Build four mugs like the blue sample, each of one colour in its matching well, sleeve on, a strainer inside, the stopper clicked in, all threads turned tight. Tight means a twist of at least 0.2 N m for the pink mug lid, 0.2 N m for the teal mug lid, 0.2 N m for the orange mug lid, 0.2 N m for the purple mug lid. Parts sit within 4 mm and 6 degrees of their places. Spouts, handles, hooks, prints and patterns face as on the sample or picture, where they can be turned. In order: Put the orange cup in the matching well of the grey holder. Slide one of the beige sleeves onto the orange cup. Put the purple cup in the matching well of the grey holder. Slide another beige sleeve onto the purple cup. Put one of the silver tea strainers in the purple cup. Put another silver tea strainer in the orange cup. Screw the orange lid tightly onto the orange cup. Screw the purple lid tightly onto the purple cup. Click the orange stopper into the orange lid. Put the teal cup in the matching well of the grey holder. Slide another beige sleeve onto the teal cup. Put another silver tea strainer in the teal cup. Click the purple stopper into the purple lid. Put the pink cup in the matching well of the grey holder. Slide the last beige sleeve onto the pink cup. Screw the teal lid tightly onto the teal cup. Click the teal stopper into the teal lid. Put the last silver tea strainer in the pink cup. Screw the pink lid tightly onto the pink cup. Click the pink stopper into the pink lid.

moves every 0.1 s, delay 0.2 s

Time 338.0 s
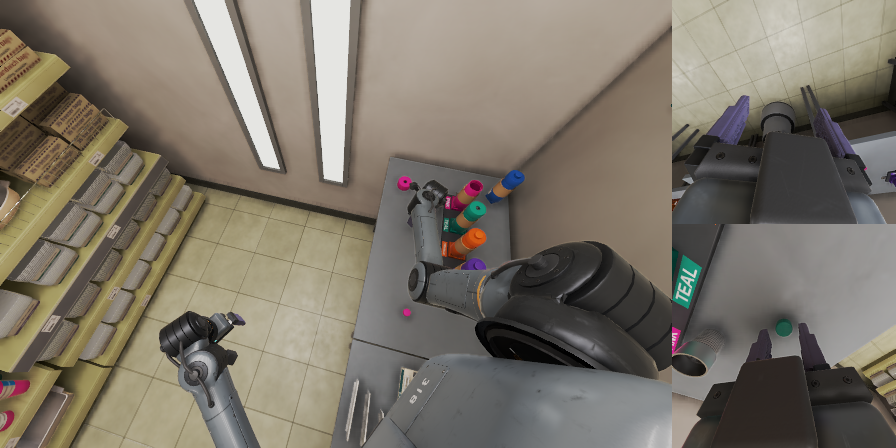C565 R577727359500600500418500443041e553644278 L418690252500600500570500572094e467646177 E454565

R500507500
hold
hold
R500499500500500500481
hold
hold
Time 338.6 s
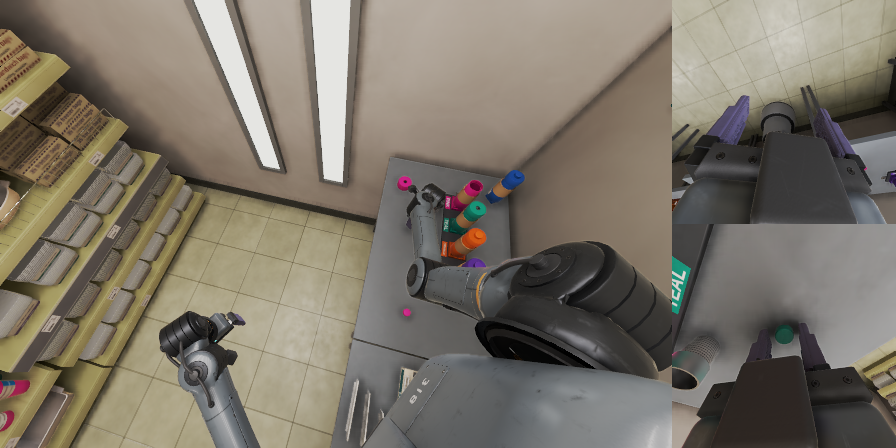C565 R577731359500600500418500443041e552643280 L418690252500600500570500571094e467646177 E454565

hold
hold
hold
hold
hold
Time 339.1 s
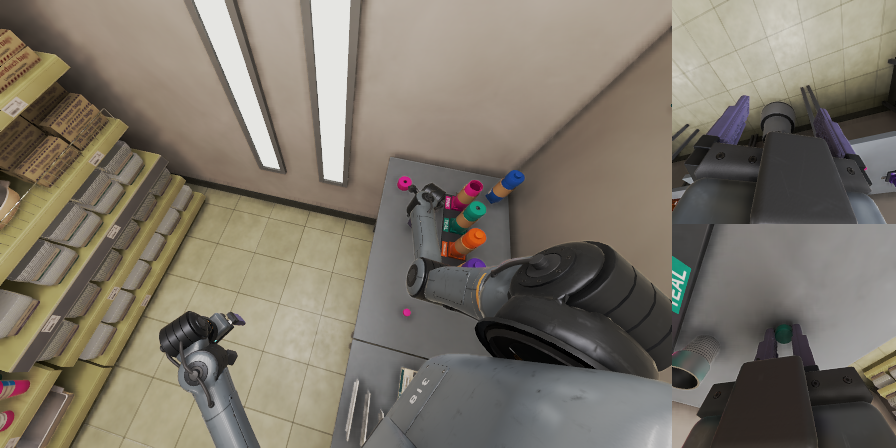C565 R577731359500600500418500443024e552643280 L418690252500600500570500572094e467646177 E454565

R501492499500494500490
R504483499500487500490
R512473499500479500490
R520464499500472500500
R527458498500468500500
R530456498499465500500
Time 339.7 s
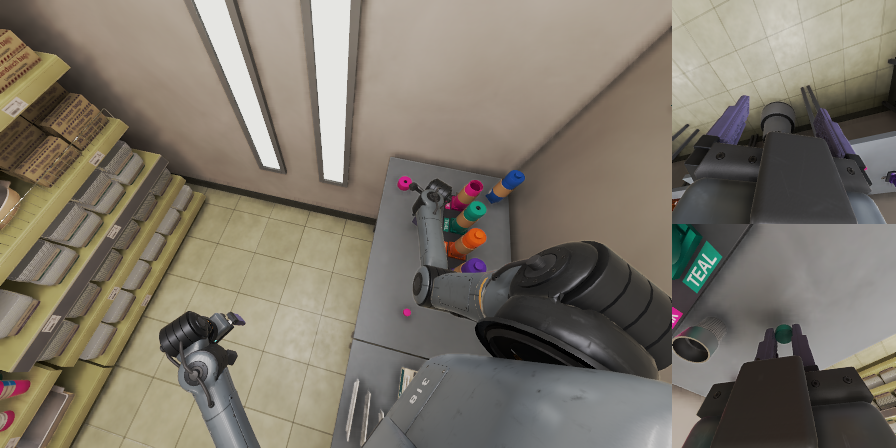C565 R580722358500600500434500425023e555645276 L417690252500600500570500572094e467646177 E454565

R531456497499464500500
R532457497500465500500
R532457497500465500500
R532457498500465500500
R534462498500465500500
